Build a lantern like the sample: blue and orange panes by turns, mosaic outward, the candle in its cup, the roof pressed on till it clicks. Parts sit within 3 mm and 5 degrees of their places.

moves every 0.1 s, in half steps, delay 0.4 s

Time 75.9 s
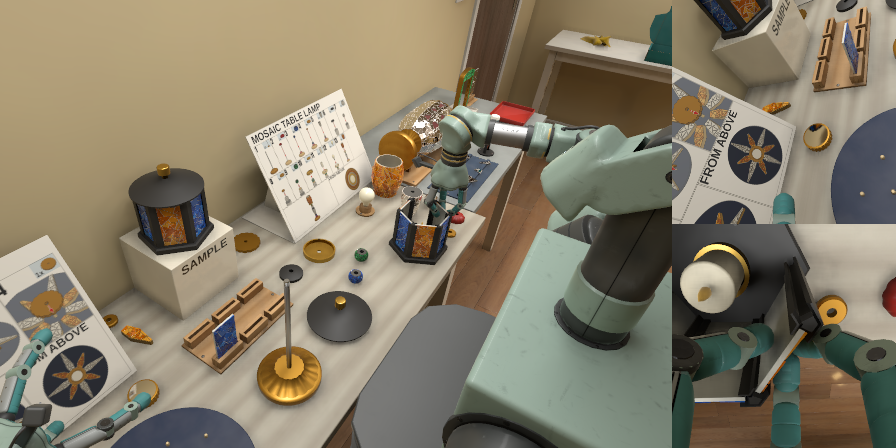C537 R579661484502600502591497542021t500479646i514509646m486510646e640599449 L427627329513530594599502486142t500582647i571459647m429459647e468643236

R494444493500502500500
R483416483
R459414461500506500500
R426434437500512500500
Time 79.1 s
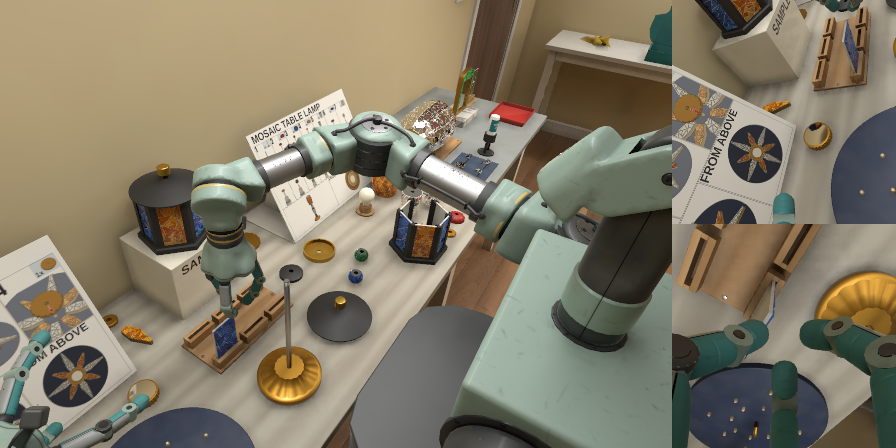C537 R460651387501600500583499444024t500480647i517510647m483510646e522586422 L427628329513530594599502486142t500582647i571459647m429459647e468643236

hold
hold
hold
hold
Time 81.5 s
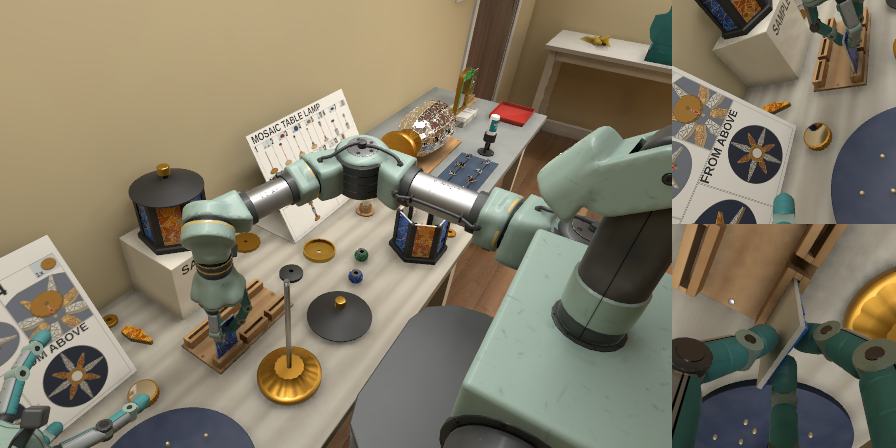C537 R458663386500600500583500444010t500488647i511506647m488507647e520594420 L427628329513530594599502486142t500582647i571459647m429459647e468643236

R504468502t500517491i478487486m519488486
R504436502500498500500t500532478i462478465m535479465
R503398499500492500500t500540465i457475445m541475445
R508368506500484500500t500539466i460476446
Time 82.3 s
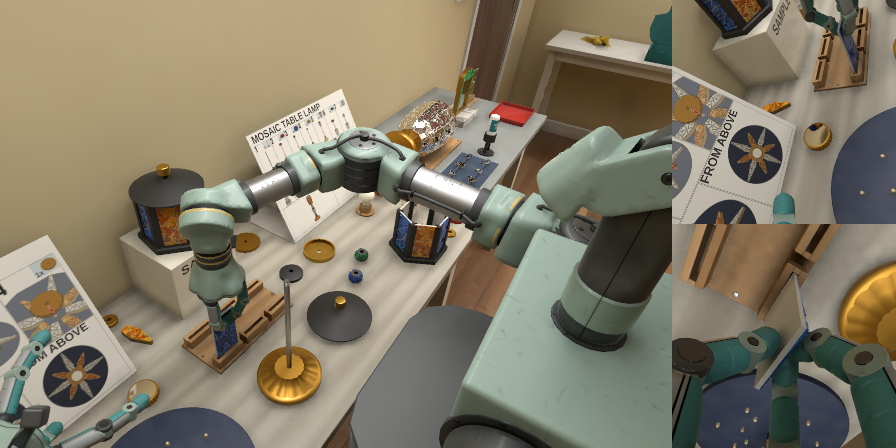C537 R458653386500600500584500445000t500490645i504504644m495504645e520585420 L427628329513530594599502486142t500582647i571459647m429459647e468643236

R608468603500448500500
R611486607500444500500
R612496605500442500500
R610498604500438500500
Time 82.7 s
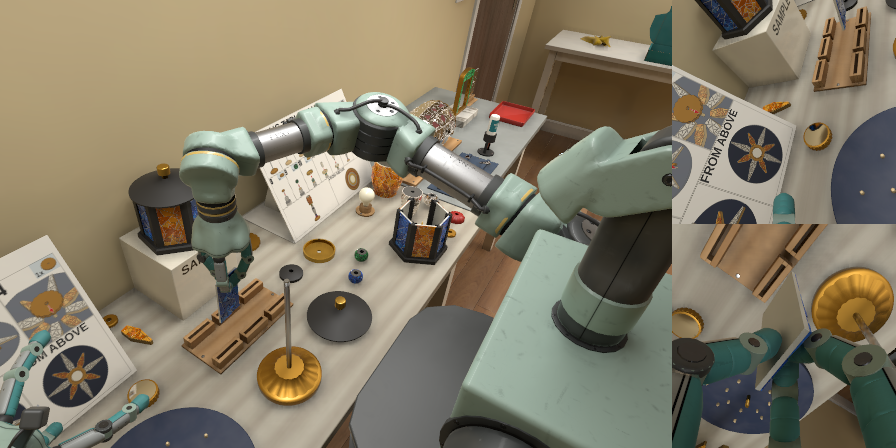C537 R465633393500600500592500462000t500490645i504504644m495504645e530572427 L427628329513530594599502486142t500582647i571459647m429459647e468643236

R609498602500436500500
R609498602500434500500
R607498603501434498500
R607498603501432498500
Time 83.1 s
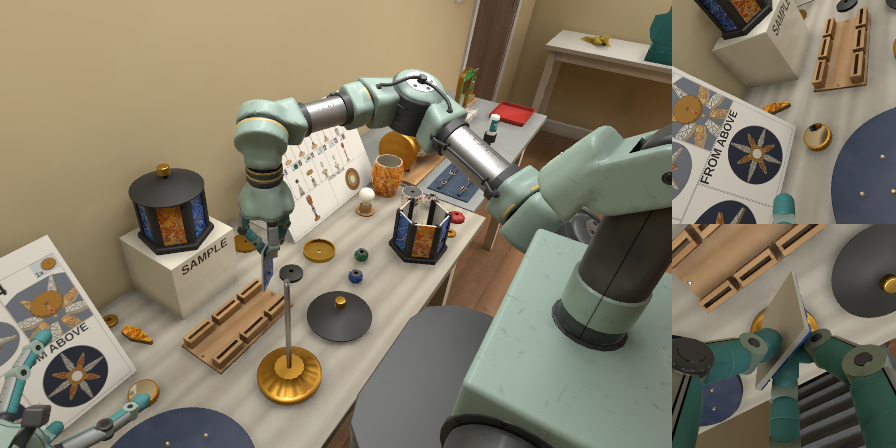C537 R482631410500600500600500491000t500490645i504504644m495504645e548570442 L427627329513530594599502486142t500582647i571459647m429459647e468643236

R607496603501432498500
R608498601500432500500
R608498601500432500500
R608498601500432500500
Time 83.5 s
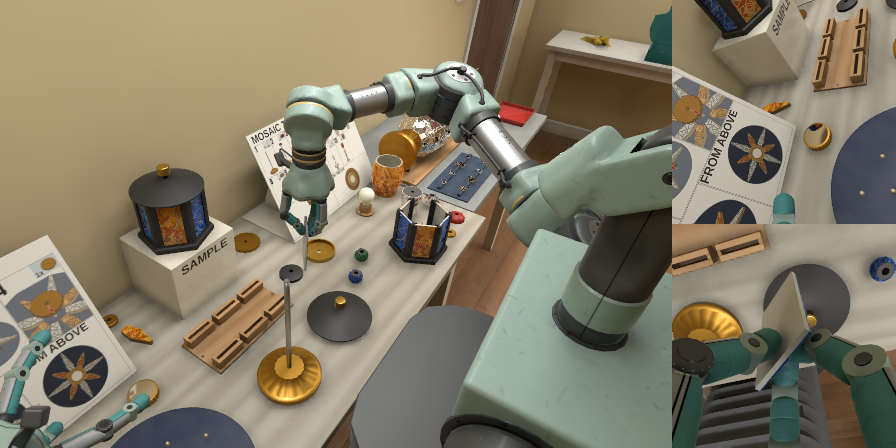C537 R501631428500600500595500532000t500490645i504504644m495504645e568570451 L427627329513530594599502486142t500582647i571459647m429459647e468643236

R607496603501432498500
R608498603501434498500
R608498603501436498500
R610498604500438500500
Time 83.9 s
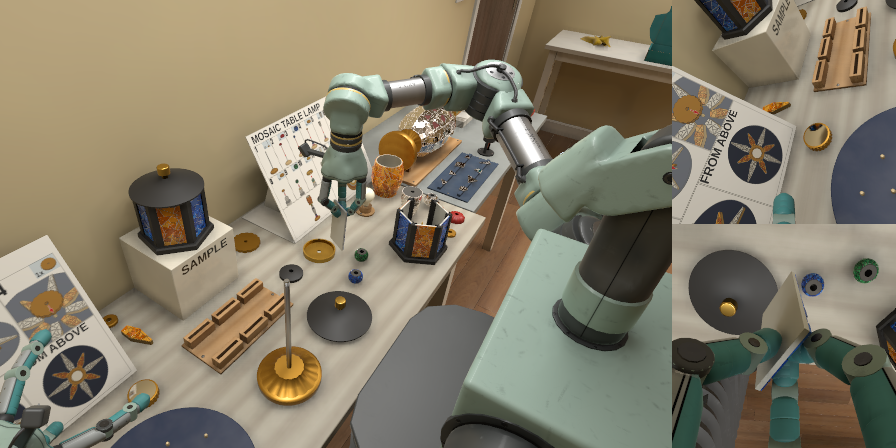C537 R516631442500600500580500561000t500490645i504504644m495504645e588571456 L427627329513530594599502486142t500582647i571459647m429459647e468643236

R612498605500442500500
R613496608500444500500
R615498609501448498500e574534493
R613498608501454498500
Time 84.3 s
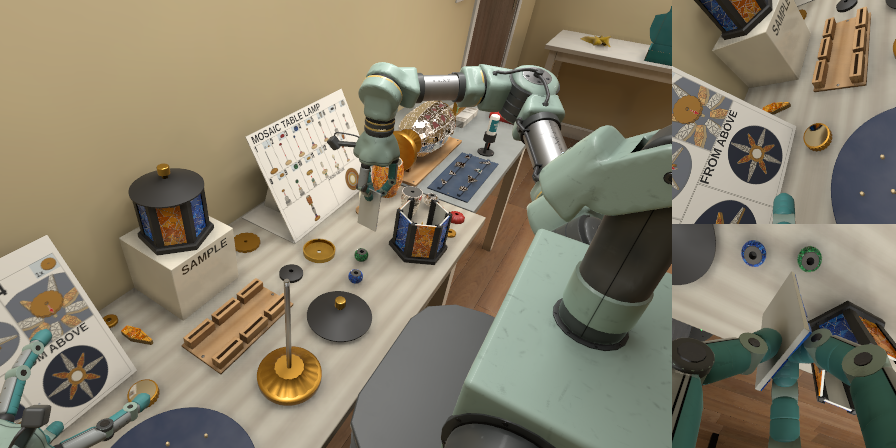C537 R533631459500600500553500585000t500490645i504504644m495504645e606574457 L427627329513530594599502486142t500582647i571459647m429459647e468643236

R612500605501462498500
R597506591501470498500
R574514568503480499500e529526496
R549516542503488499500e516524499
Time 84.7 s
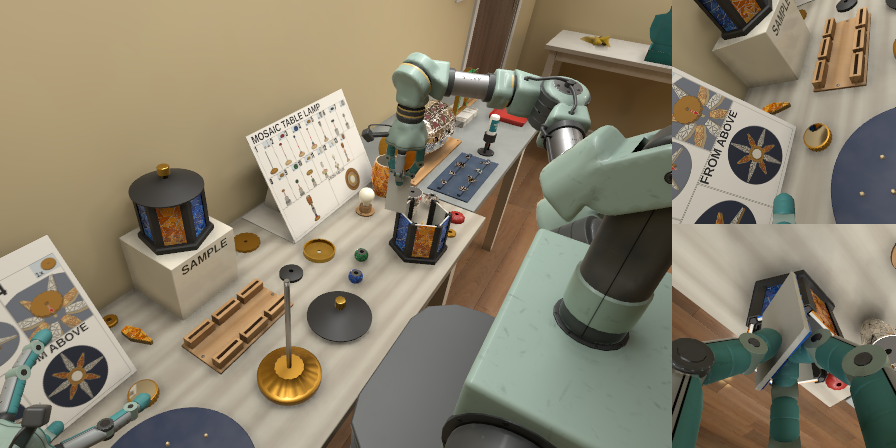C537 R553631479500600499523501597000t500490645i504504644m495504645e619579455 L427627329513530594599502486142t500582647i571459647m429459647e468643236

R526512521
hold
hold
hold
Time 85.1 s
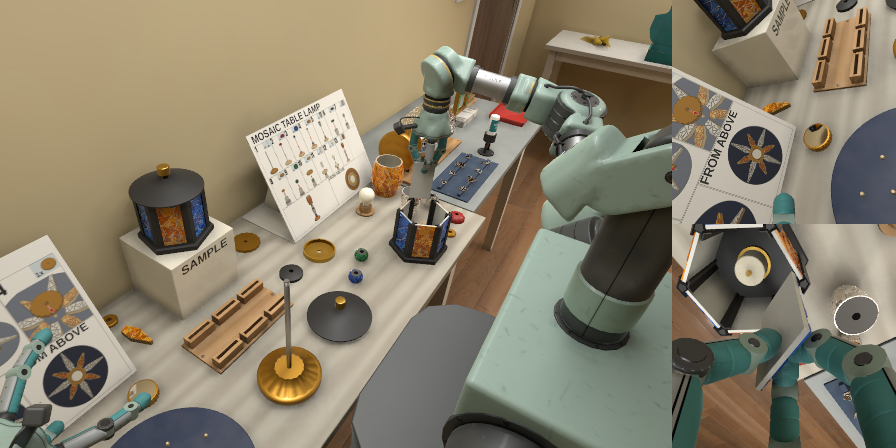C537 R567633491500600500509500600000t500490645i504504644m495504645e625584454 L427627329513530594599502486142t500582647i571459647m429459647e468643236

hold
hold
R500496496
R498496495
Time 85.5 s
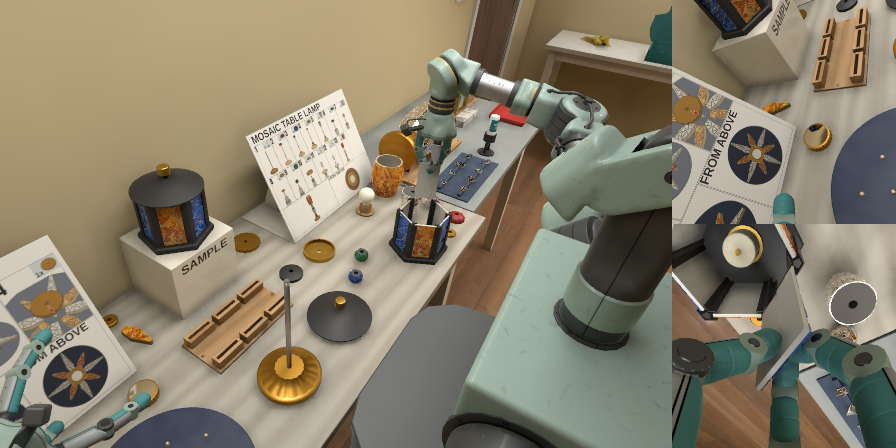C537 R568634493501600500508500600000t500490645i504504644m495504645e626585454 L427627329513530594599502486142t500582647i571459647m429459647e468643236

hold
hold
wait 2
R504498497504492502500
R504502497506486501500
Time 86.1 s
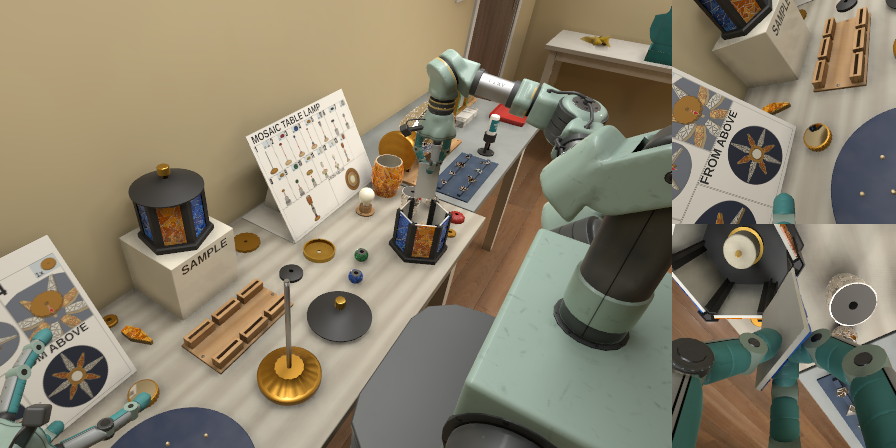C537 R567634492501600500509500600000t500490645i504504644m495504645e626585454 L427627329513530594599502486142t500582647i571459647m429459647e468643236

R504506497
R503510499
R503514499502498501500
R501518498
R501526498
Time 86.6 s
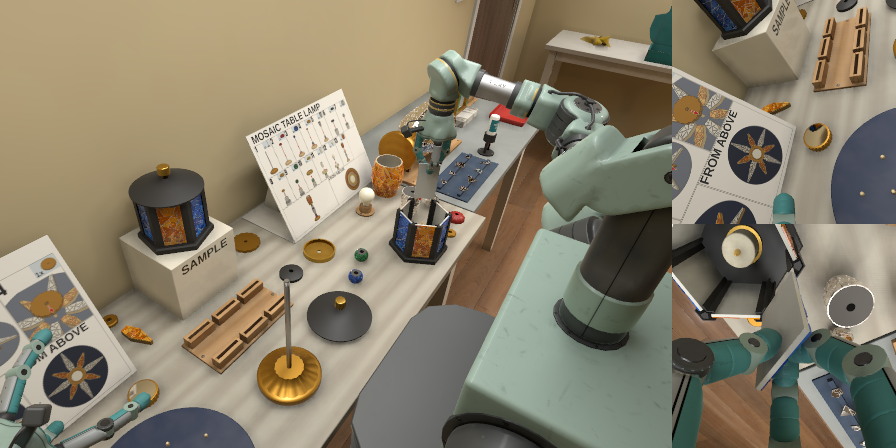C537 R568635492500600503503497600000t500490645i504504644m495504645e627585454 L427627329513530594599502486142t500582647i571459647m429459647e468643236

R502538496
R502556496
R502572496
R501584498
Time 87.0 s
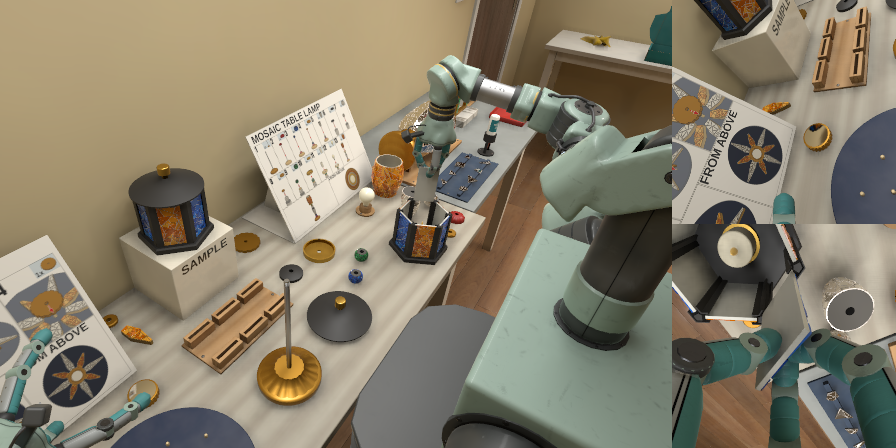C537 R568638492500600503502497600000t500490645i504504644m495504645e628587454 L427627329513530594599502486142t500582647i571459647m429459647e468643236

R501588498
R501576498
R501560498
R503538499
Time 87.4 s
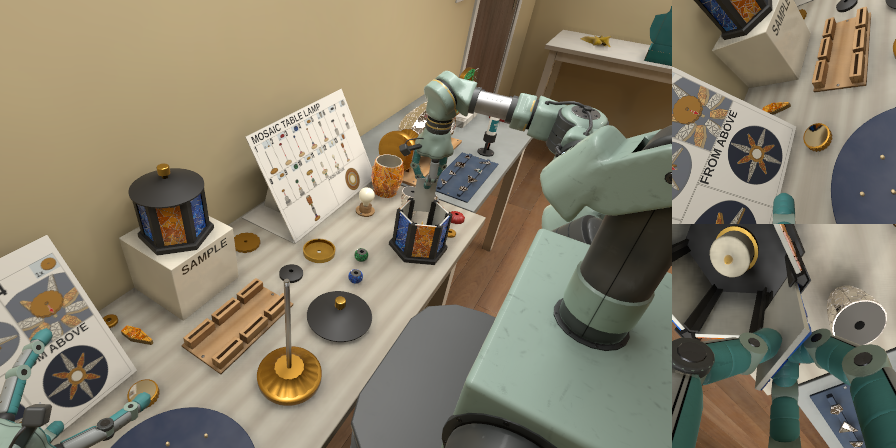C537 R568648492500600503502497600000t500490645i504504644m495504645e628590454 L427627329513530594599502486142t500582647i571459647m429459647e468643236

R502522496t500530478i467479464m535479462
R501510498t500511494i486491490m515491490
Rt500499500i501500500m499500500
Rt500498500i501501500m499501500
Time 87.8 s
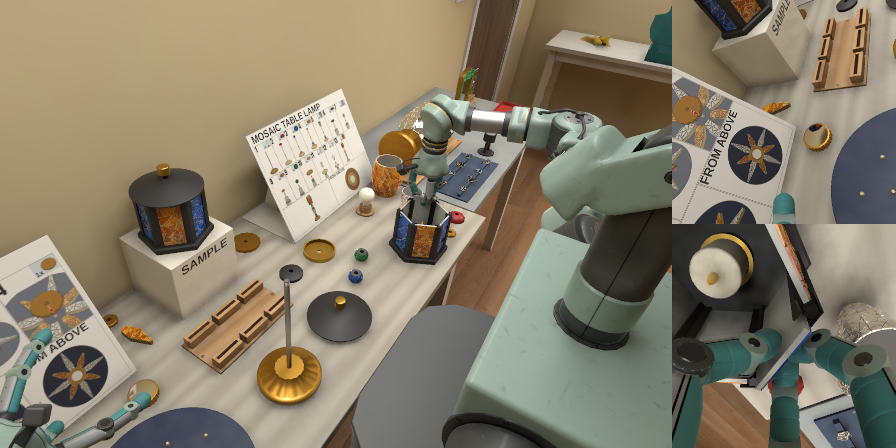C537 R568660492500600503502497600000t500490645i504504644m495504645e628593455 L427627329513530594599502486142t500582647i571459647m429459647e468643236

Rt500498500i502501500m498501500
R503500499t500497499i503501499m497501499
Rt500492501i508503501m492504500
Rt500491501i510503501m492504500
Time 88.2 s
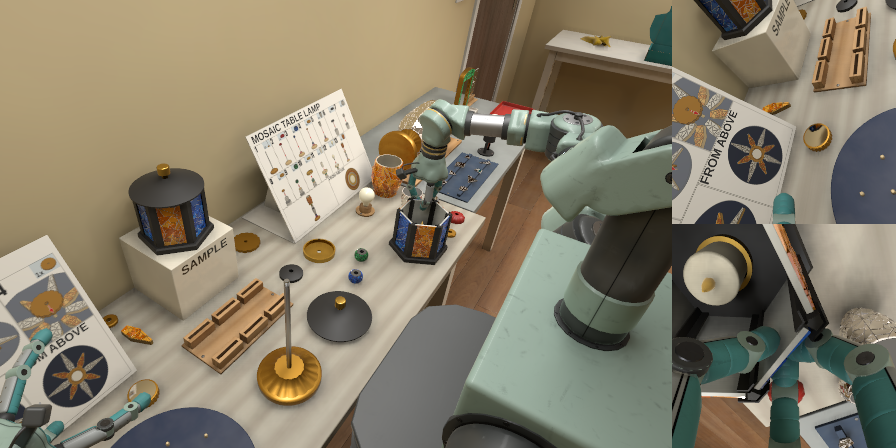C537 R567661492500600503502497600005t500487645i506506645m492505646e628593455 L427627329513530594599502486142t500582647i571459647m429459647e468643236

Rt500495501i508503502m493503501
Rt500500501i505502501m496502501
R501486498
R501468498
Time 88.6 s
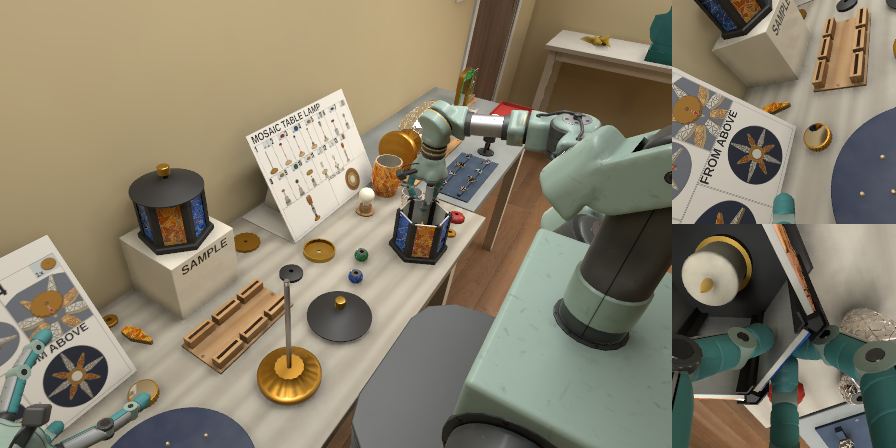C537 R568662492500600503502497600017t500480646i512508645m487508646e628593455 L427627329513530594599502486142t500582647i571459647m429459647e468643236

R496440489499496502500t500493500i507503500m493504500
R489414475497492507500
R476412447494484513500
R459436417491476520500i503501500
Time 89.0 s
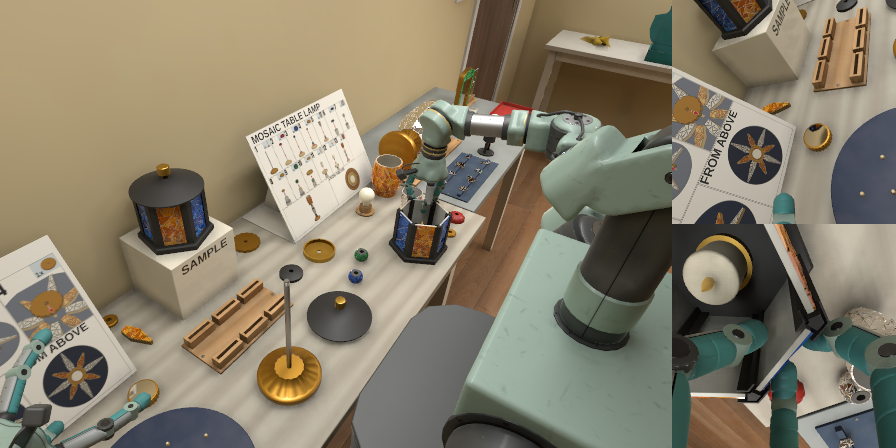C537 R568660492500600503502497600023t500480647i517510646m483510646e628593454 L427627329513530594599502486142t500582647i571459647m429459647e468643236

R448468394490468526500
R442490383487462532500
R442498383488458536500
R443500385490456541500
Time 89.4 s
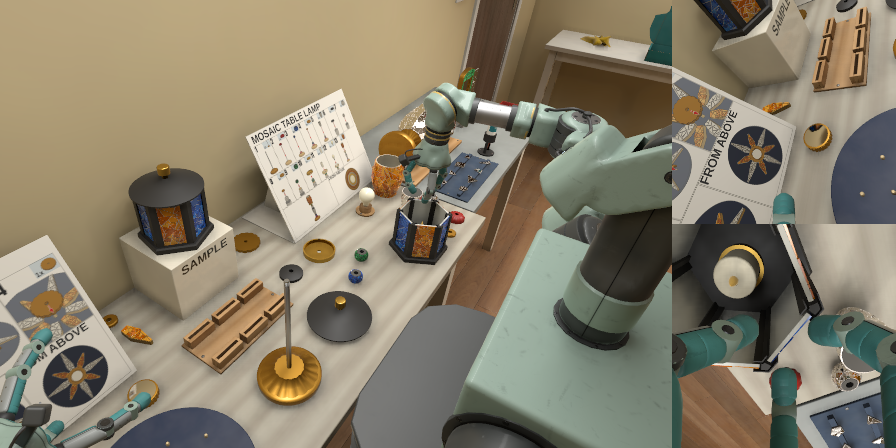C537 R564648486494600501496499600038t500473647i523513646m477514646e631592453 L427627329513530594599502486142t500582647i571459647m429459647e468643236

R444500388490454544500
R446502389493454548500
R445504391495456548500
R444506392497456549500
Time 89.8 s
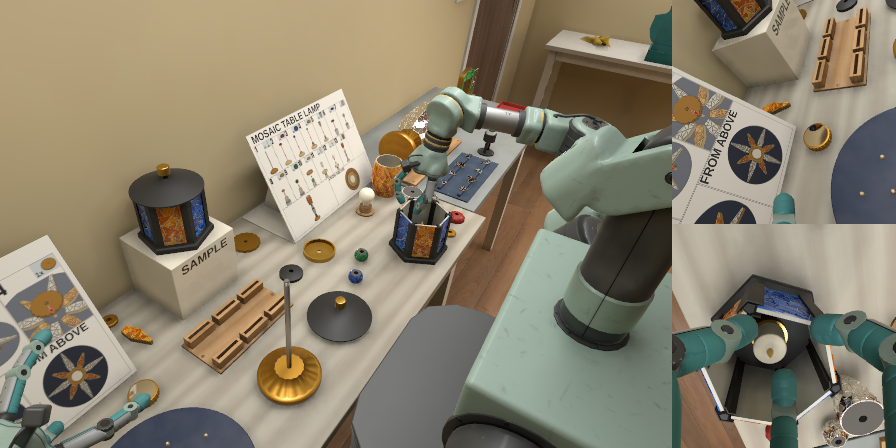C537 R554647468477597492474502596038t500473647i524514646m476514646e635595452 L427627329513530594599502486142t500582647i571459647m429459647e468643236

R444512392499458550500
R442516393503460550500
R439526394505464551500
R434534394506466549500
